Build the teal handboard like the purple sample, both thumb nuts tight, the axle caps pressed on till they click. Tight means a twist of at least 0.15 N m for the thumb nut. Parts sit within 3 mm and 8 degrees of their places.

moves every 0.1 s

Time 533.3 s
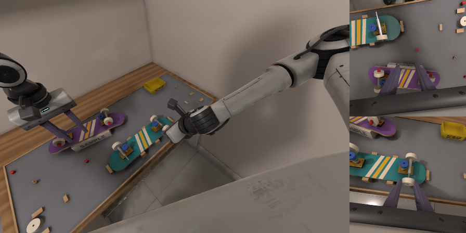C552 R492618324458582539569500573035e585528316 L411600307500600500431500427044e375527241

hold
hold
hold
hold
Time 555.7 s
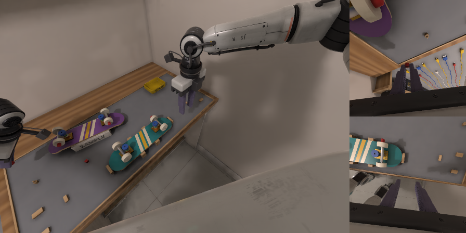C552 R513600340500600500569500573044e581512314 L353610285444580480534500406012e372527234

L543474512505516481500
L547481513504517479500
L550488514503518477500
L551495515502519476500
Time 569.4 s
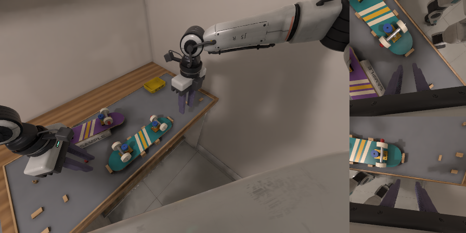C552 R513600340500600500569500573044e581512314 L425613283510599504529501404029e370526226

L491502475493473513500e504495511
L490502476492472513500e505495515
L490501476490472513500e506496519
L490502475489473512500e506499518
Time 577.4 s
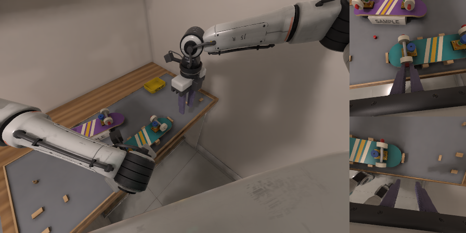C552 R513600340500600500569500573044e581512314 L458618289464587535569500572012e414531279

hold
hold
L498500502
L496500504
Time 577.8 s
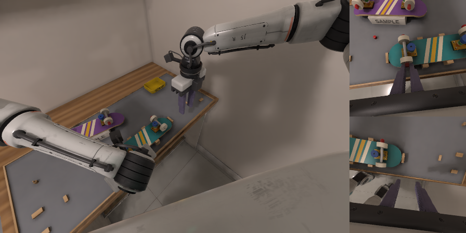C552 R513600340500600500569500573044e581512314 L458618289464587535569500572012e414531279

L497500504
hold
hold
hold
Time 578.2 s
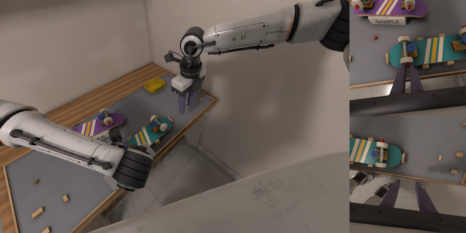C552 R513600340500600500569500573044e581512314 L458618289464587534569501572012e413531279

hold
hold
hold
hold
hold
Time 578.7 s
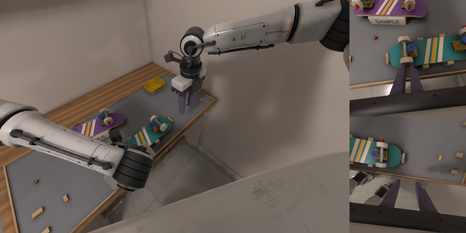C552 R513600340500600500569500573044e581512314 L458618289464587534569501572012e413531279

hold
hold
hold
L500500501
L502500498
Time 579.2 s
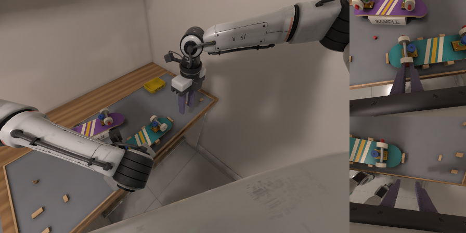C552 R513600340500600500569500573044e581512314 L458618289464587534569500572012e414531279

hold
hold
hold
hold
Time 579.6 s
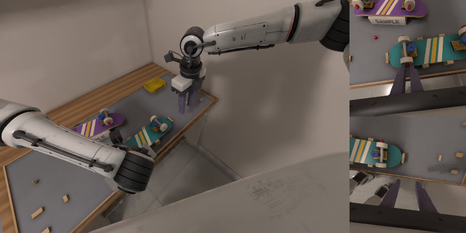C552 R513600340500600500569500573044e581512314 L458618289464587535569500572012e414531279

hold
hold
hold
hold
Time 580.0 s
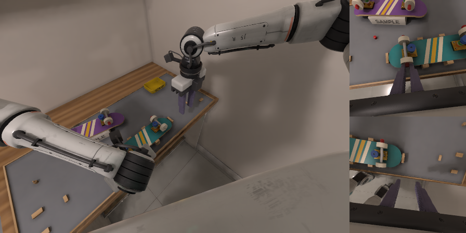C552 R513600340500600500569500573044e581512314 L458618289464587535569500572012e414531279

hold
hold
hold
hold
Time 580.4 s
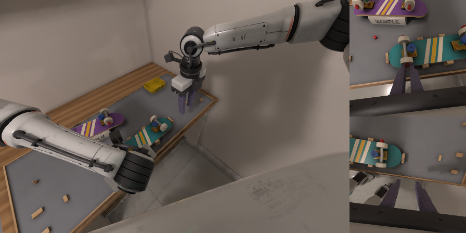C552 R513600340500600500569500573044e581512314 L458618289464587535569500572012e414531279

hold
hold
hold
hold
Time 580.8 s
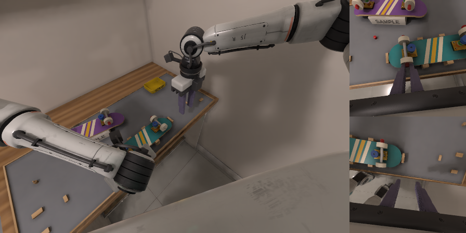C552 R513600340500600500569500573044e581512314 L458618289464586535569500572012e414531279

hold
hold
hold
hold
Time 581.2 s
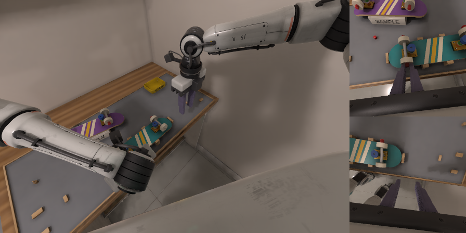C552 R513600340500600500569500573044e581512314 L458618289464586535569500572012e414531279

hold
hold
hold
hold
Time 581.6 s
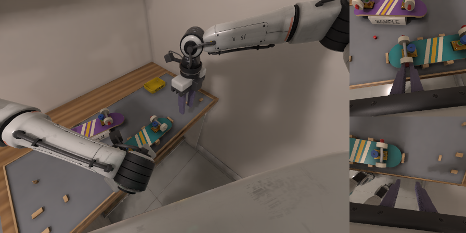C552 R513600340500600500569500573044e581512314 L458618289464586535569500572012e414531279

hold
hold
hold
hold
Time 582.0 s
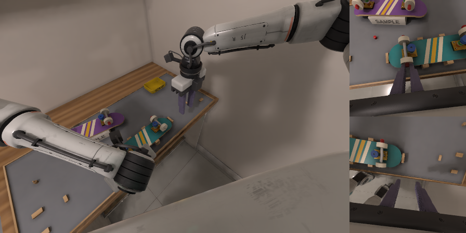C552 R513600340500600500569500573044e581512314 L458618289464586535569500572012e414531279

hold
hold
hold
hold
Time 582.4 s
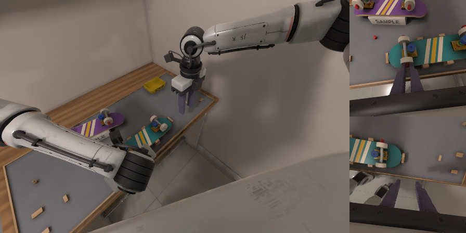C552 R513600340500600500569500573044e581512314 L458618289464586535569500572012e414531279

hold
hold
hold
hold
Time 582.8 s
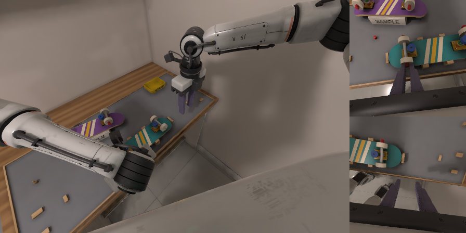C552 R513600340500600500569500573044e581512314 L458618289464586535569500572012e414531279

hold
hold
hold
hold
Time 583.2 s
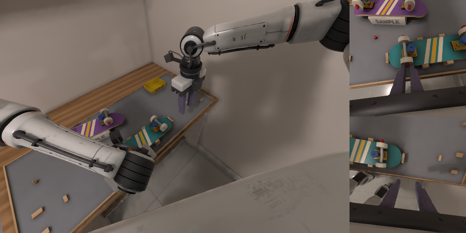C552 R513600340500600500569500573044e581512314 L458618289464587535569500572012e414531279

hold
hold
hold
hold
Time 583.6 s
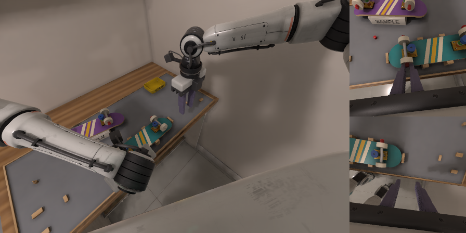C552 R513600340500600500569500573044e581512314 L458618289464587535569500572012e414531279

hold
hold
hold
hold
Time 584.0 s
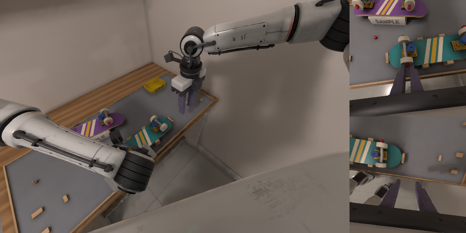C552 R513600340500600500569500573044e581512314 L458618289464587535569500572012e414531279

hold
hold
L501500499500500500514
L501500499500500500509
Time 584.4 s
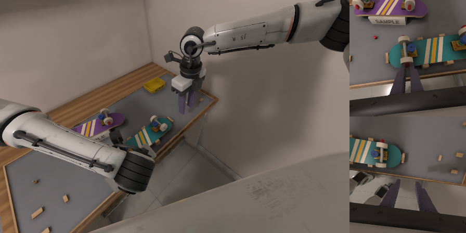C552 R513600340500600500569500573044e581512314 L458618289464586535569500572012e414531279

hold
hold
hold
hold
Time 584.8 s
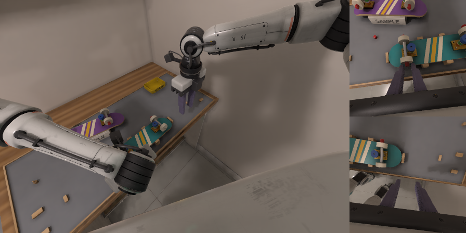C552 R513600340500600500569500573044e581512314 L458618288464587535569500572021e415531279

L500499500
R503499503500506500500 L502492497
R506499507500513500500 L506484494500500499508
R509498512499520500500 L507481493495504496500e490485495
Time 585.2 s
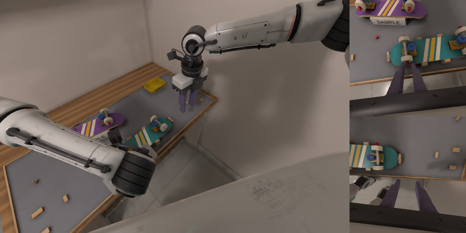C552 R515599342500600500578500563044e582512314 L460613286465587534570500571021e415530279

R511498515499525500500e502498499 L506483494489511491500e470481485
R511497516500528500500 L503487497485516488500
R511496516501528500500 L500491499482518487500
R512498516500528499500 L495495501483521489500
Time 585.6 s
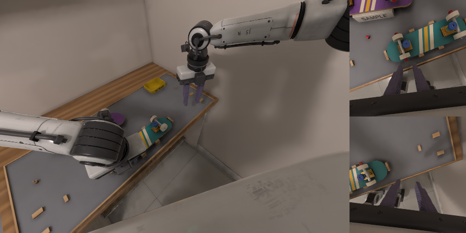C552 R520598349500600500597500525044e584512314 L461608285488598518586501552029e399524270

R512497517500528500500 L489496503487525492500
R512497516500528500500 L483498503491529496500
R512497515500528500500 L479499504494530498500
R511498515500527500500e499496499 L477501504495530499500
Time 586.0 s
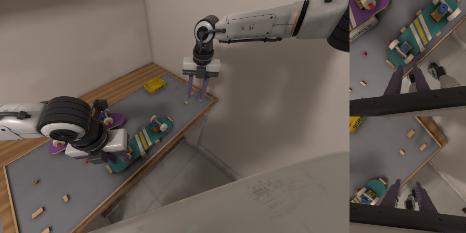C552 R525597356500600500598500482044e584512313 L453607287500600507599500511029e386524257

R511499514500524500500 L477501504496531500500
R507503510500517500500 L477500504496531501500e490496486
R504510505500509500500 L477500504496531502500
R502510502 L477500504496531502500
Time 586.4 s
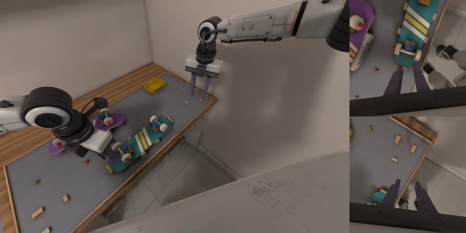C552 R528600360500600499592500460044e584512313 L443607289501600500593500464029e380523250

R500504501501501499500 L477500504496530502500
L477500504496530503500
L477500504497531504500
L477500505497531504500
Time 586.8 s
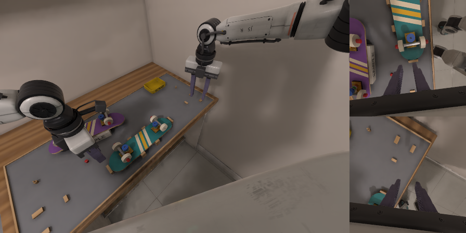C552 R528600360500600500592500460044e583512314 L433607290495600496567500426029e379523248

L477500504497530504500e499494497
R500500500 L477500504498530504500
L477500504499531504500
L477500504499531505500
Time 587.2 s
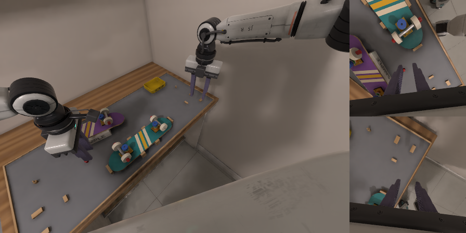C552 R528599360500600500592500460044e584512314 L422607292488599497527500404029e377522245

L477500504499530505500
L478500504500530505500
L478500504500530505500
L478501504501530505500e494497486
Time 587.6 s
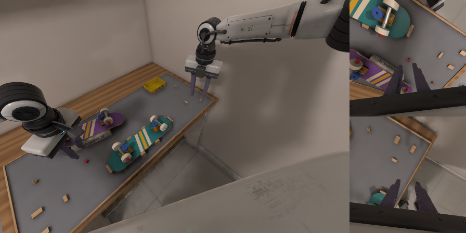C552 R528600360500600500592500460044e584512314 L412607294480598504481500402029e375522241

L479502504502530507500
L484507502505525513500
L492513501510518520500
L498516501513514523500
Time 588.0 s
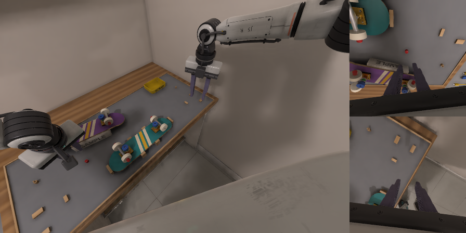C552 R528600360500600500592500460044e584512314 L407612295462590523448500414029e374523239

L500517501515513524500
L500517500516512522500
L501515501517511520500e516537525
L501511501514509515500e512536515
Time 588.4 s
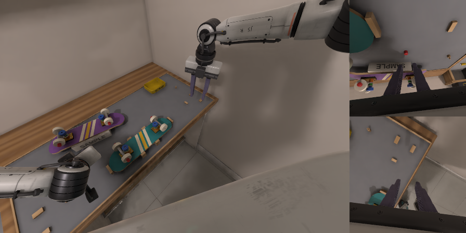C552 R528600360500600500592500460044e583512314 L406618295444568547435499424029e380535251

L501508501510506510500e507529506
L500504501506503506500
hold
hold
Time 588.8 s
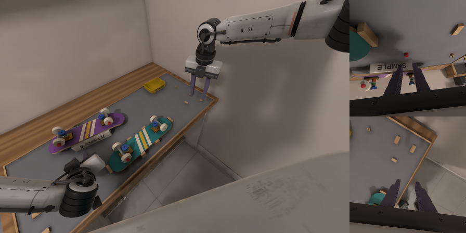C552 R528600360500600500592500460044e584512314 L407620295441557557431500427029e383543253

hold
L500511500e499511496
L500521499e500521493
L500520498e500520493
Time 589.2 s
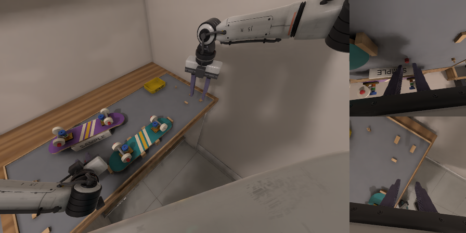C552 R528600360500600500592500460044e584512314 L407625295440557556431500427029e383547251

L500512500500501500500e499512494
L500506500
hold
hold
L500500500500500500471
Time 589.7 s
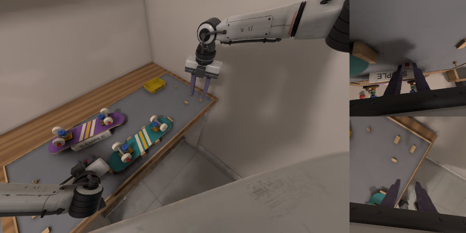C552 R528600360500600500592500460044e584512314 L407628295441557557431500428029e383550250

hold
hold
hold
hold
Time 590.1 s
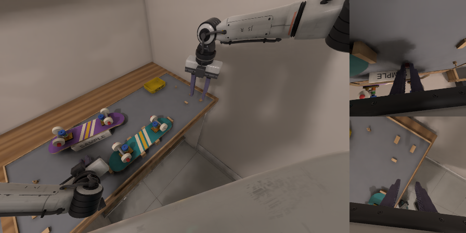C552 R528600360500600500592500460044e584512314 L407628295441557557431500428012e383550250

hold
hold
hold
hold
hold
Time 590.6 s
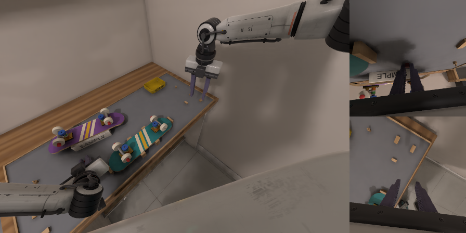C552 R528600360500600500592500460044e584512314 L407628295441557557431500428012e383550250

hold
hold
L500493500e496500494
L501485501500499499500
L507475502498492497500
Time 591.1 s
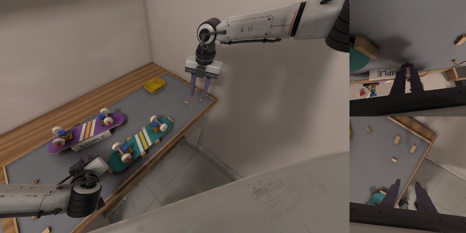C552 R528600360500600500592500460044e584512314 L407626295441558556431500428012e381550248

L514466505495484495500
L521462507493478492500e518487529
L525462508493474489500e523477535
L527463508494472488500e524469534
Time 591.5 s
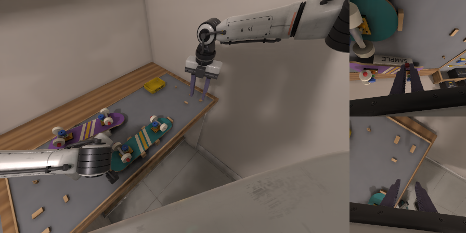C552 R528600360501600500592500460044e583512314 L415609297435570531457500410012e388543259

L528463508495472487500e523464528
L528466507497472486500e519462521
Re500499500 L528472507498472486500e517462514
L527481507500473486500e516465510
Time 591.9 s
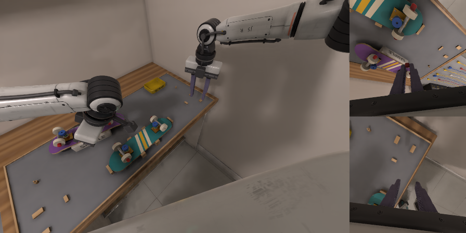C552 R528600360501600500592500460044e583512314 L426596301442582504493500400012e398527269

L527488507502473486500e512470505
L527494508503473486500e506485502
L527498508504472486500e501501501
L527501508506472487500e497506499
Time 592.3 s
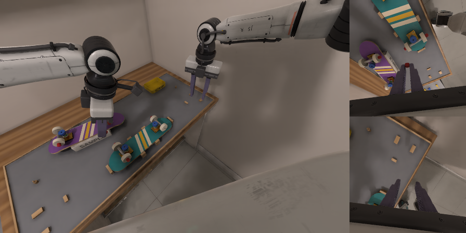C552 R528600360500600500592500460044e583512314 L440591305466593485540500409012e401520271

L526501508507473488500e496505498
L526500507508473489500
L527500508510473489500
L527501508511473490500
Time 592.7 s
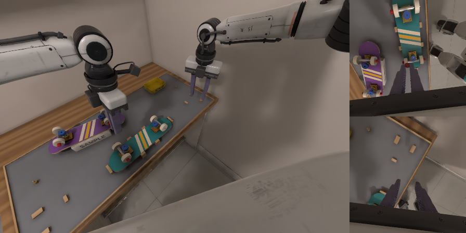C552 R528600360500600500592500460044e583512314 L452591308489599488574500433012e399522270

L526500508511473492500
L527500508512472493500
L527500508513472494500e499498499
L527502508513473496500e505494503
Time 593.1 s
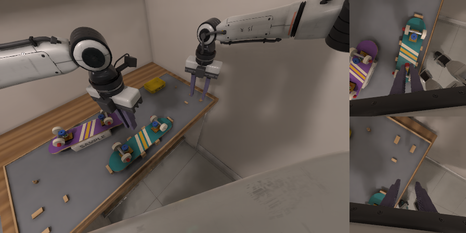C552 R528600360500600500592500460044e584512314 L464591312501600505595501470012e398523269

L527504508513473497500e510497507
L527508508514472498500
L526514507514472500500
L527520508514472502500
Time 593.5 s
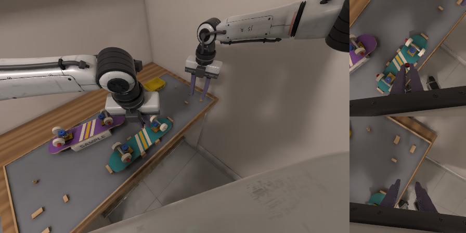C552 R528600360501600500592500460044e584512314 L475595315496597526599501512012e407522275

L527525508514472503500
L527528508514472504500
L527528508513473506500
L525527508511474507500
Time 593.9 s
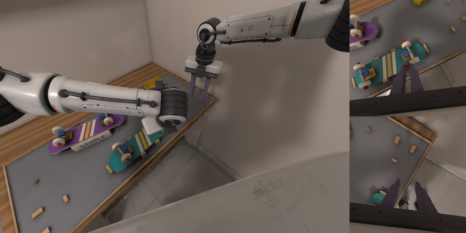C552 R528600360501600500592500460044e584512314 L486605319479590538588501548012e432530284

L523526507510476507500e565520504
L515523504507484504500e544519499
L507518502504493502500e519520497
L501511501
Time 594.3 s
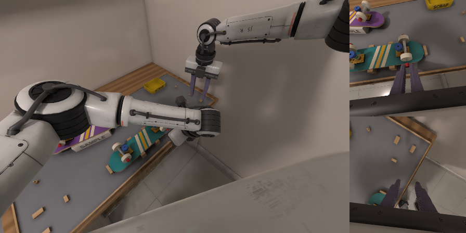C552 R528600360500600500592500460044e583512314 L494617321459582540570500572012e451540285

L500504500500499500500
hold
hold
L497500502
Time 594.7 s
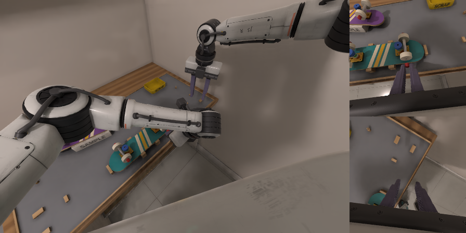C552 R528600360500600500592500460044e583512314 L495618321458582539569500573012e452540285

L495501504
L494501506
L494500506
hold
